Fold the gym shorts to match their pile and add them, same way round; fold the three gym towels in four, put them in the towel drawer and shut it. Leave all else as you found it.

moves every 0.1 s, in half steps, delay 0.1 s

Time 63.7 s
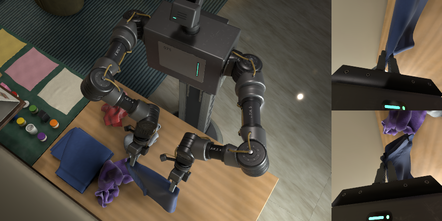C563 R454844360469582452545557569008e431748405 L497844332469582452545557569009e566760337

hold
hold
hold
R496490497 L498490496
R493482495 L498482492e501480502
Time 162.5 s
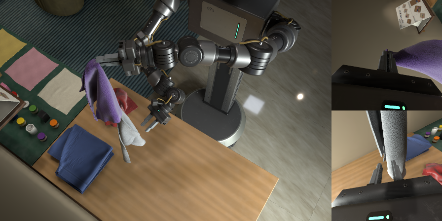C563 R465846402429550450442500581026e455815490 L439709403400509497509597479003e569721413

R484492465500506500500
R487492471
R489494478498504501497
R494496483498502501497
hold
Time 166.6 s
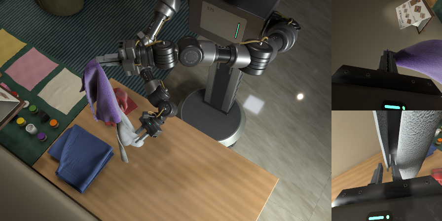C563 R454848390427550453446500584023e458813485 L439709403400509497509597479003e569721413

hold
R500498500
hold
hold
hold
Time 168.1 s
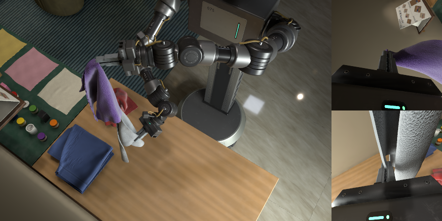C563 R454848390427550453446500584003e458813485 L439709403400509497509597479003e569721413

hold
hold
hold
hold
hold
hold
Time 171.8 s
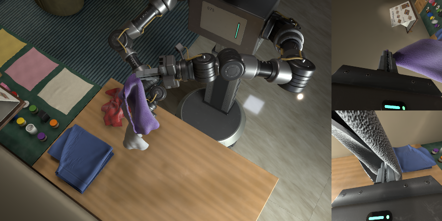C563 R449851406441543432421484559002e436801501 L475718393401517500517598492003e604723396

R495500522504484507500 L552518485507502496500
R496500524504484507500 L550518486507502496500
R495498522503484505500 L550516486507500496500
R495496522503484505500 L550518486507500496500
R493496523504484507500e484454508 L551520488506502494500e546508495
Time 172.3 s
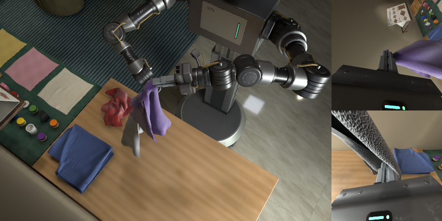C563 R448851412449543425414478546002e431789504 L488723389402520501520598498003e616727392

R494494525504484507500e485456507 L551522488504502495500e549510496
R496494524502484508500e486460508 L550522486505500497500e549512496
R495492522502484508500e488466512 L550524486507500496500
R493490523504484507500e485472518 L550524486507500496500
R495490522503484505500e485476518 L550526486507500496500
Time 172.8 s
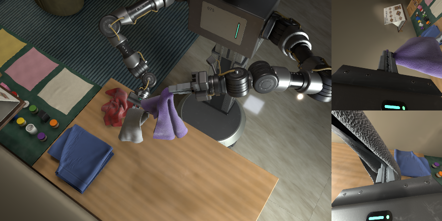C563 R447849418456542420410472534002e427780507 L500728385403523503523597502003e629730391

R495490522503484505500e485480525 L549528489507502496500
R496488521502484508500e486486527 L548526487507502496500
R498488520502484508500e485494533 L548526487507500496500
R499488522502484508500e485494537 L548528487507500496500
R500486519501484506500e485494537 L548528490505500497500
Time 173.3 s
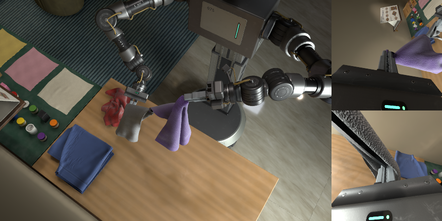C563 R446846423465542416408465521002e423777514 L512735381404526504526596508003e640736391

R500488519501482506500e485494537 L546530491505500497500
R500488519504482507500e484494543 L545530489507500496500
R501486518504484507500e485494542 L545530489507502496500
R504486518504484507500e488490538 L545532489507502496500
R503486520502482508500e488492538 L546534491507500496500
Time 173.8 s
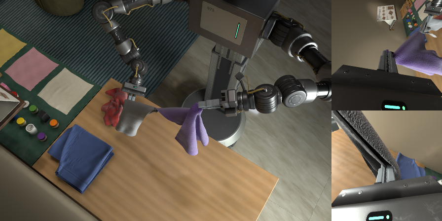C563 R446843428476543413409459505002e420775524 L525744378405529507530595513003e651741392

R503484520504482507500e488486542 L545534489507500496500
R503482517504484507500e490490541 L544534492507500496500
R503480517504484507500e491488538 L542534493507500496500
R504478519501484506500e492488540 L541538491507502496500
R503476517501484506500e492486537 L541538491507502496500
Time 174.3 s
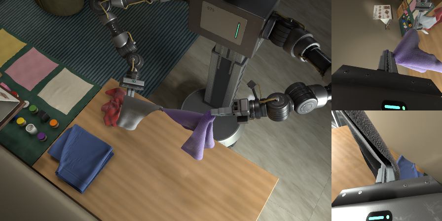C563 R447838433487544411412453490002e417772535 L536753376406532509533593518003e660747395

R503478517504482507500e492484537 L541540491507500496500
R505476516504482507500e495482538 L541538491505500497500
R506478517504484507500e497482534 L542540493507500496500
R507476515502484508500e496486533 L541540494507500496500
R507476515504482507500e499488533 L539540495507500496500
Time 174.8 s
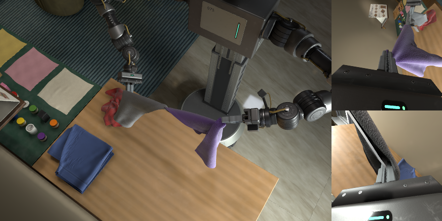C563 R448832437496546411417449478002e416768544 L546763374407534511536591523003e668753398

R507476515504484507500 L538540493506500494500
R508474514503484505500 L536538494506502494500
R512478516503482505500e501492525 L537544496507500496500
R511474514502482508500e500492528 L538542493507500496500
R511474514502484508500e501496525 L536542494507500496500
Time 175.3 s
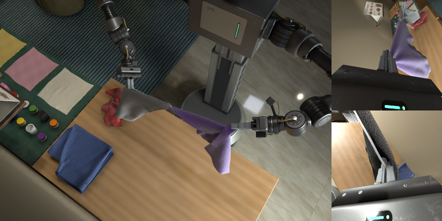C563 R450826440507549413424445464002e416765552 L556774372408537513539588528003e674757401

R512474512504484507500e501496521 L537542496507500496500
R513474513504482507500e501488518 L536544497507500496500
R513472513504482507500 L535542495505502497500
R513472513504482507500 L535546495507500496500
R513472511502482508500 L536544497507500496500
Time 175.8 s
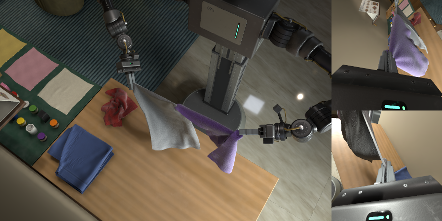C563 R454819444516552416435442452002e416761556 L565785371409539517542585532003e678761404

R513470511502482508500 L536546497506500494500
R513472511504484507500 L534546498506500494500
R514470512504484507500 L534548498507500496500
R515472510504484507500 L531544497507500496500
R509482506502488503500 L521528496
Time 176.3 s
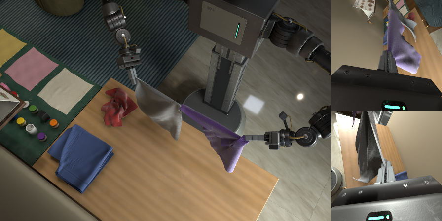C563 R458812446525556421447440441002e417756557 L573798371411540519545581537003e682764407

hold
hold
hold
hold
R505488504499496503500 L513514499501498497500
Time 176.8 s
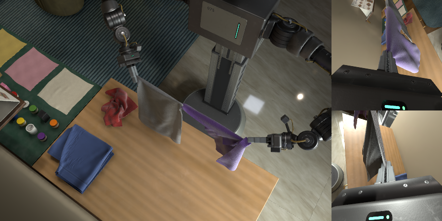C563 R458811447527557422450440438002e417755557 L574800371411541520546581538003e682765407

R510478505501490506500 L522530498504500495500
R510478505503490505500 L524530497
R508484505502492503500 L517522497503498498500
L510512497
hold
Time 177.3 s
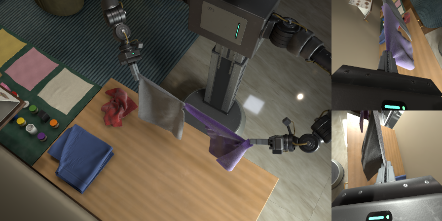C563 R461807447530559425456439434002e417752557 L578806371412541521547579540003e683766408

R497498502 L503500498
hold
hold
hold
hold
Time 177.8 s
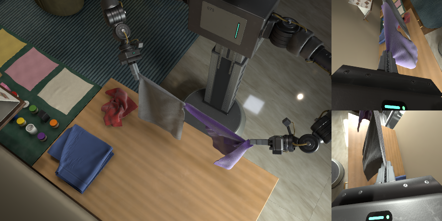C563 R461806447530559425456439434002e417752557 L578806371412542521547579540003e683766408

hold
hold
hold
hold
hold
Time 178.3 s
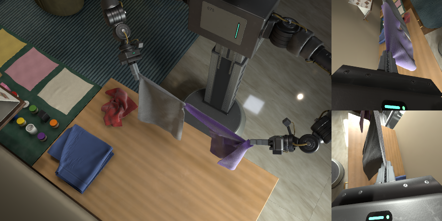C563 R461806448530559425456439434002e417752557 L578806371412542521547579540003e683766408

hold
hold
hold
hold
hold
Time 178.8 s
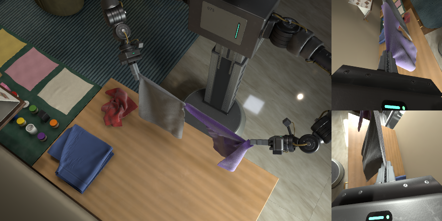C563 R461806447530559425456439434002e417752557 L578806371412542521547579540003e683766408

hold
hold
hold
hold
hold
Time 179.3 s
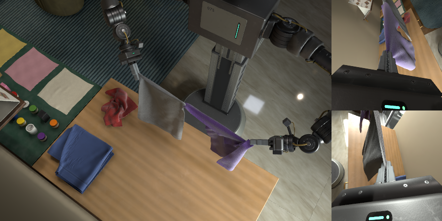C563 R461806447530559425456439434002e417752557 L578806371412542521547579540003e683766408

hold
hold
hold
hold
hold
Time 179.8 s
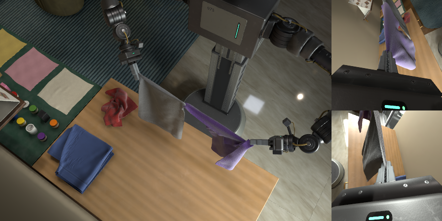C563 R461806447530559425456439434002e417752557 L578806371412542521547579540003e683766408

hold
hold
hold
hold
hold
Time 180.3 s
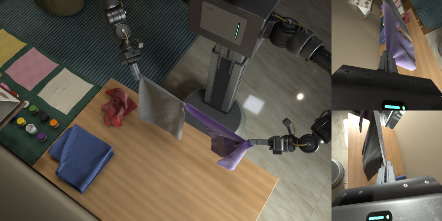C563 R461806447530559425456439434002e417752557 L578806371412542521547579540003e683766408

hold
hold
hold
hold
hold
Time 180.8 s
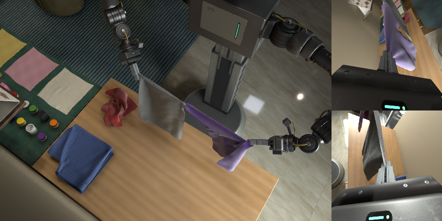C563 R461806447530559425456439434002e417752557 L578806371412542521547579540003e683766408

hold
hold
hold
hold
hold
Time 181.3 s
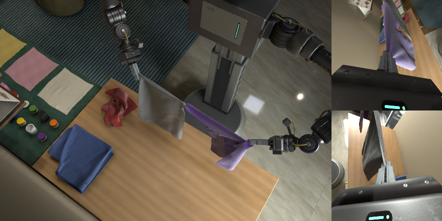C563 R461806447530559425456439434002e417752557 L578806371412542521547579540003e683766408

hold
hold
hold
hold
hold
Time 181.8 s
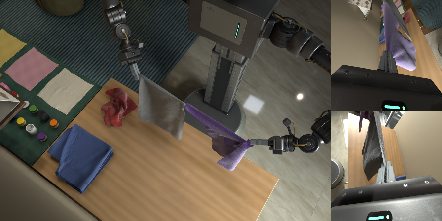C563 R461806447530559425456439434002e417752557 L578806371412542521547579540003e683766408

hold
hold
hold
hold
hold
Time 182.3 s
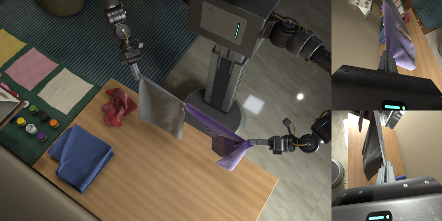C563 R461806447530559425456439434002e417752557 L578806371412542521547579540003e683766408

hold
hold
hold
hold
hold
hold
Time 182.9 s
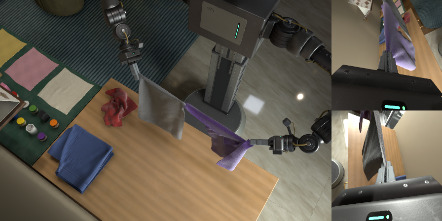C563 R461806447530559425456439434002e417752557 L578806371412542521547579540003e683766408

hold
hold
hold
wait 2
R500488500497498499500 L492504502502498499500
R502476496495498499500 L480510510503498498500
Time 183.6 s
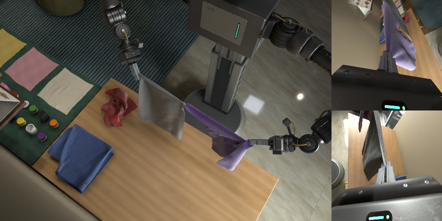C563 R461806447531558425456438434002e417752557 L578807371411541521546579541003e683766407

R505460492493498500500 L466518518508496498500
R507448489490498499500 L455524525509496499500
R511436487487496498500e505478501 L444532532512496500500
R514430484487496498500 L437534536513494502500
R514428484487496498500 L434536538514494501500e467512473
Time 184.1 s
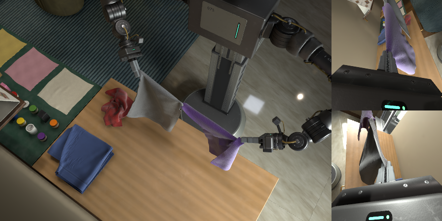C563 R464792444533551421457433439002e418748558 L566814378411540522545575549003e678769403

R514430484486496499500 L434536538514494501500e464510475
R513428483486494499500 L435534535514494501500
R514430484486494499500 L434534538514494501500
R514430484486496499500 L434536538514494503500
R516430483486496499500 L436534537514494503500
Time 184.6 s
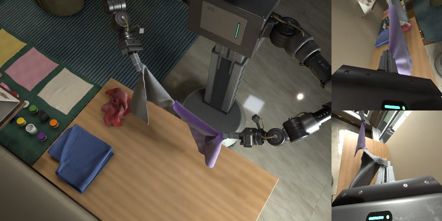C563 R467776441536542417459427445002e419744557 L550822386410537522543569559003e667774396

R516428483487496498500 L437534536514494501500
R514428484487496498500e508474493 L437534536514496501500
R514428484486496499500 L436536537513496502500
R514430484486496499500 L436536537513494502500e442536481
R514430484486496499500 L436536537514494501500e441536484
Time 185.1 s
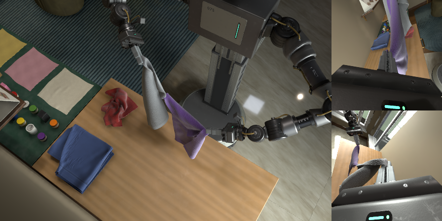C563 R471757436540532414460422452002e421738555 L533831396408533523539562568003e653783391

R512430486486496499500 L437534536514494501500e441536487
R515428486486496499500 L437534536513494502500
R515430486487496498500 L439536535513494502500
R513436487488496500500 L443532533513494502500
R512442488488496500500 L448528529513496502500
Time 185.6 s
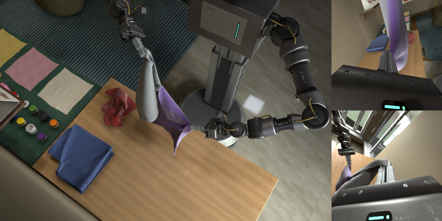C563 R474739432543522413461417460002e422733551 L517841405407529523535553577003e637794389

R508454490490498499500 L460522522510496501500
R508466493493498500500 L471516518
R505480497 L486508508503498501500
R503492501497500499500 L496502505
hold
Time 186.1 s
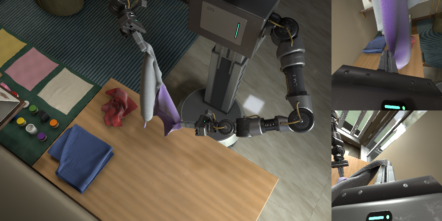C563 R476731430545517412462415464002e423732550 L509845410406527522533548581003e631799390

hold
hold
hold
hold
hold
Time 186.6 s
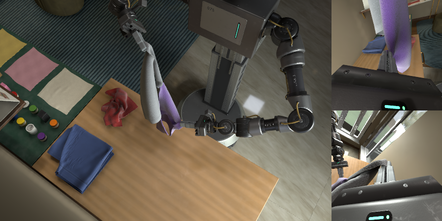C563 R476731430545517412462415464002e423732550 L509845410406527522533549581003e631799390

hold
hold
hold
hold
hold
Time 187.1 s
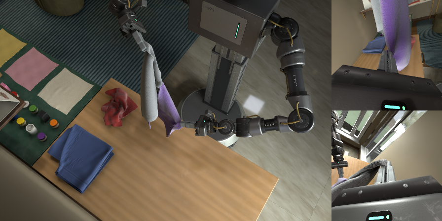C563 R476731430545517412462415464002e423732550 L509845410406527522533549581003e631799390

hold
hold
hold
hold
hold
